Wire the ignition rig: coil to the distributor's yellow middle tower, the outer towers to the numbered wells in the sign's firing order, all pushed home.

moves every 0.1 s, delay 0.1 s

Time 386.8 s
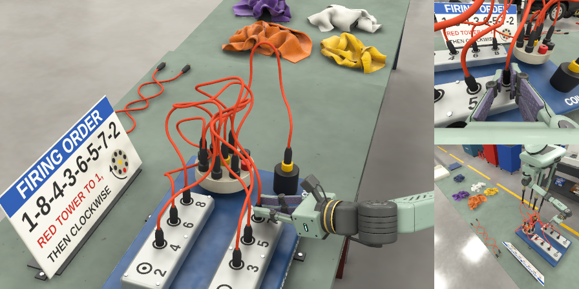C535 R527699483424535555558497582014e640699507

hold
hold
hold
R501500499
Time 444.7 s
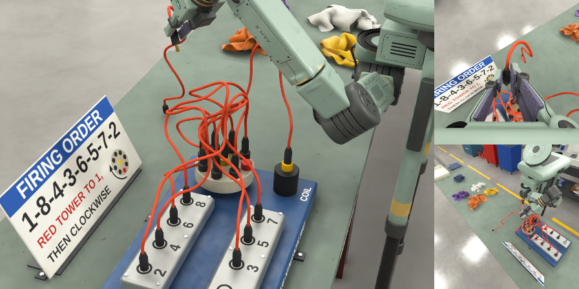C535 R482623536460570559583500556015e565648492

hold
hold
hold
hold
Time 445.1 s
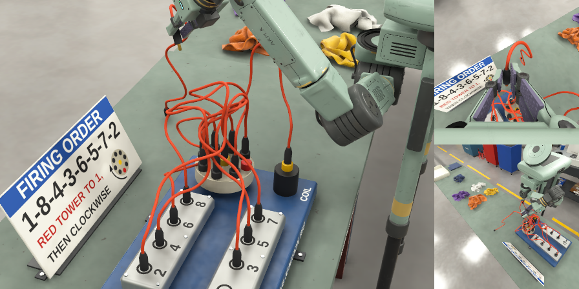C535 R482623536460570559582500557015e565648492

hold
hold
B495498500
B484493499
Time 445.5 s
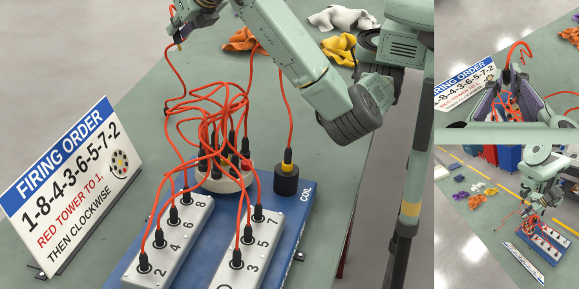C535 R482623536460570559582500557015e566648492

B469487499
B457481498
B448478498
B446476498
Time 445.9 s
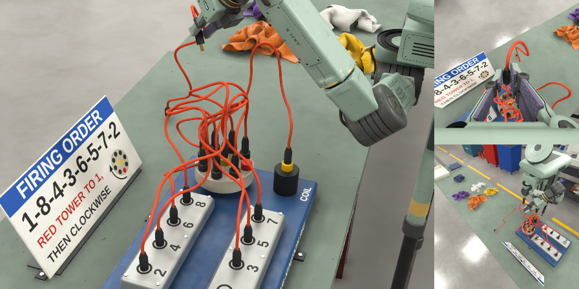C535 R500623536460570559583500556015e583648492

B448477498
B456481498
B466486499
B480492500
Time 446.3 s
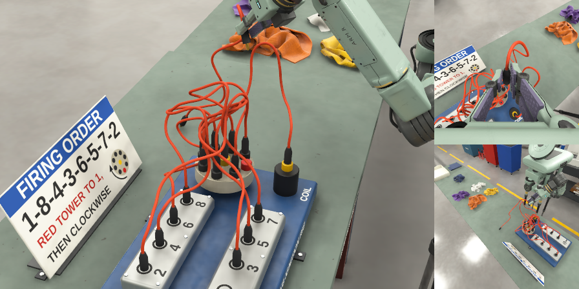C535 R521623536460570559583500556015e604648491

hold
hold
hold
hold
